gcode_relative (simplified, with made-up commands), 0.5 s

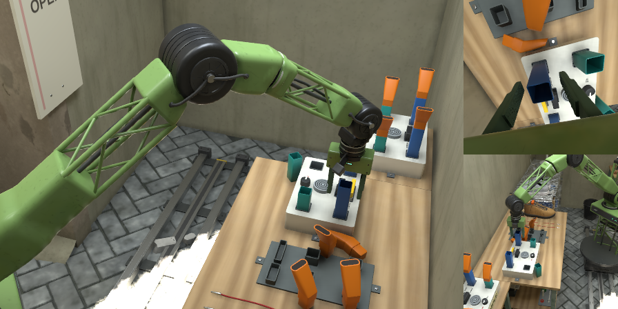R 1018 -51 141, 0 0 -100, -70 72 0, 68. Base. Camera 239 -874 1049, 38 72 -58, 89 -46 1

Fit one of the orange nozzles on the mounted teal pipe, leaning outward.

G91 G1 X-47.3 Y-28.3 Z42.3 A-0.1 B-0.1 C-10.7 S67.7
M100 (base) -0.1 -0.1 0.0
